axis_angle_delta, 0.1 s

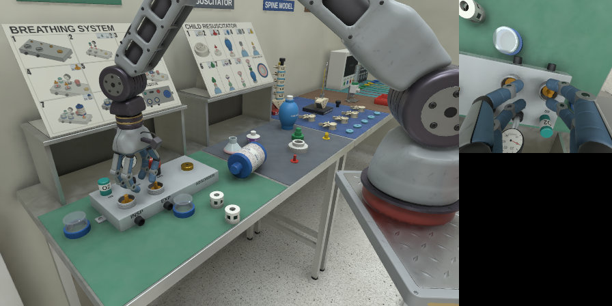R 814 -135 101, 1 0 -100, 46 89 0, 35, tips 18 -26 146, 18 25 146, -18 25 146, -18 -25 146. Base. Camera 556 488 472, 4 -91 -42, -100 -4 0

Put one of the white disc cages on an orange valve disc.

position: -5.5 -1.2 0.1; rotation: 0.00 -0.01 1.00 2.0; gripper: 4.1; thumb: 0.0 -0.2 0.0; index: 0.0 0.3 0.0; middle: 0.0 0.3 0.0; ring: 0.0 -0.3 0.0
base: 0.0 0.0 0.0
